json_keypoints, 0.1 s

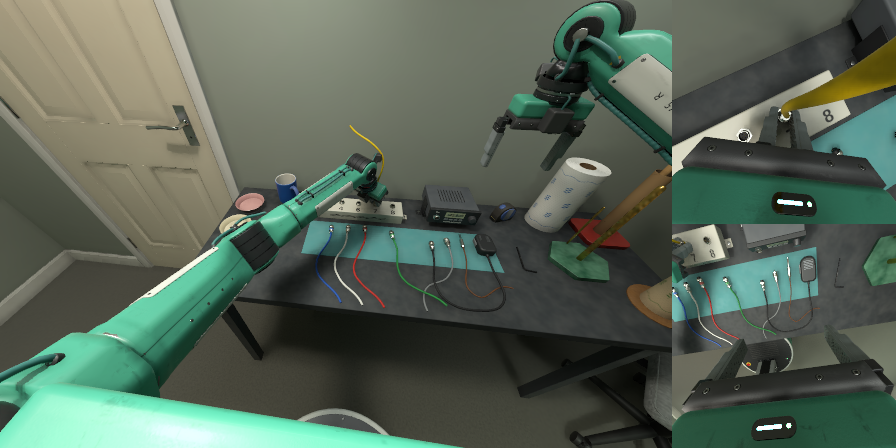R 621 -308 349, 0 0 -100, 0 -100 0, 110. L 820 -49 61, 40 -30 -87, -59 -81 1, 17. Camera 138 9 597, 71 9 -70, 12 -99 0
{"right": {"points": [621.5, -307.8, 469.3, 621.4, -242.7, 349.4, 621.3, -372.7, 349.3]}, "left": {"points": [771.6, -13.6, 164.7, 809.0, -64.3, 60.9, 830.7, -34.3, 60.6]}}

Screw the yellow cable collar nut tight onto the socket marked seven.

{"right": {"points": [621.5, -307.7, 469.2, 621.4, -242.7, 349.2, 621.4, -372.7, 349.2]}, "left": {"points": [790.3, 3.1, 164.1, 806.6, -57.4, 60.4, 835.5, -40.4, 60.4]}}
